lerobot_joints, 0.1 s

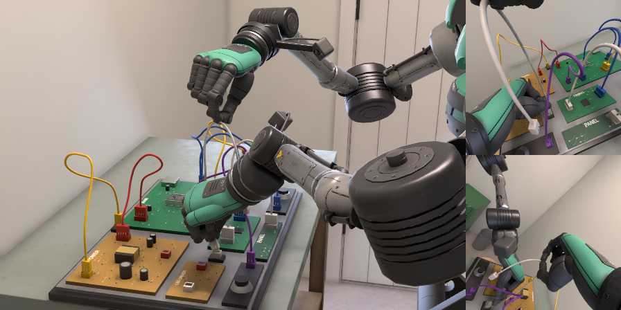R joints 56 22 -47 112 66 -57 -15, 453 115 241, 24 43 -87, 15 87 47, 0, tips 18 38 107, 20 51 108, 6 44 67, -10 41 59, -22 41 54. L joints 64 65 -81 128 31 -50 87, 453 111 64, 5 -38 -92, -100 -2 -5, 0, tips 23 -49 124, 16 -55 126, 6 -44 64, -10 -41 57, -21 -41 52. Torso joints 248. Base. Camera 183 1012 514, 25 -91 -32, -97 -26 0
{"right_j1.pos": 55.9, "right_j2.pos": 22.4, "right_j3.pos": -47.0, "right_j4.pos": 112.0, "right_j5.pos": 65.9, "right_j6.pos": -56.9, "right_j7.pos": -15.5, "right_grip.pos": 0, "right_thumb_x.pos": 17.7, "right_thumb_y.pos": 38.0, "right_thumb_z.pos": 106.7, "right_index_x.pos": 19.8, "right_index_y.pos": 50.5, "right_index_z.pos": 108.2, "right_middle_x.pos": 6.4, "right_middle_y.pos": 44.3, "right_middle_z.pos": 66.7, "right_ring_x.pos": -10.0, "right_ring_y.pos": 41.4, "right_ring_z.pos": 59.3, "right_little_x.pos": -21.8, "right_little_y.pos": 40.8, "right_little_z.pos": 53.9, "left_j1.pos": 63.8, "left_j2.pos": 65.2, "left_j3.pos": -80.7, "left_j4.pos": 128.0, "left_j5.pos": 31.2, "left_j6.pos": -50.2, "left_j7.pos": 87.1, "left_grip.pos": 0, "left_thumb_x.pos": 23.4, "left_thumb_y.pos": -49.2, "left_thumb_z.pos": 123.9, "left_index_x.pos": 16.0, "left_index_y.pos": -54.8, "left_index_z.pos": 126.5, "left_middle_x.pos": 6.5, "left_middle_y.pos": -43.9, "left_middle_z.pos": 64.1, "left_ring_x.pos": -9.7, "left_ring_y.pos": -41.2, "left_ring_z.pos": 57.3, "left_little_x.pos": -21.5, "left_little_y.pos": -40.5, "left_little_z.pos": 52.0, "t1.pos": 247.9, "forward.pos": 0.0, "left.pos": 0.0, "turn_left.pos": 0.0}

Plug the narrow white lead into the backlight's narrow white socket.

{"right_j1.pos": 56.3, "right_j2.pos": 22.2, "right_j3.pos": -46.9, "right_j4.pos": 111.3, "right_j5.pos": 66.3, "right_j6.pos": -57.0, "right_j7.pos": -15.8, "right_grip.pos": 0, "right_thumb_x.pos": 17.7, "right_thumb_y.pos": 41.9, "right_thumb_z.pos": 104.8, "right_index_x.pos": 19.4, "right_index_y.pos": 46.8, "right_index_z.pos": 106.2, "right_middle_x.pos": 6.4, "right_middle_y.pos": 44.3, "right_middle_z.pos": 66.8, "right_ring_x.pos": -10.1, "right_ring_y.pos": 41.3, "right_ring_z.pos": 59.2, "right_little_x.pos": -21.5, "right_little_y.pos": 40.8, "right_little_z.pos": 54.0, "left_j1.pos": 62.7, "left_j2.pos": 64.0, "left_j3.pos": -82.0, "left_j4.pos": 126.3, "left_j5.pos": 30.5, "left_j6.pos": -50.4, "left_j7.pos": 87.1, "left_grip.pos": 0, "left_thumb_x.pos": 19.4, "left_thumb_y.pos": -79.9, "left_thumb_z.pos": 106.8, "left_index_x.pos": 23.6, "left_index_y.pos": -17.2, "left_index_z.pos": 105.9, "left_middle_x.pos": 6.5, "left_middle_y.pos": -44.9, "left_middle_z.pos": 62.1, "left_ring_x.pos": -10.7, "left_ring_y.pos": -42.2, "left_ring_z.pos": 56.3, "left_little_x.pos": -21.2, "left_little_y.pos": -40.8, "left_little_z.pos": 51.6, "t1.pos": 246.8, "forward.pos": 0.0, "left.pos": 0.1, "turn_left.pos": 0.0}
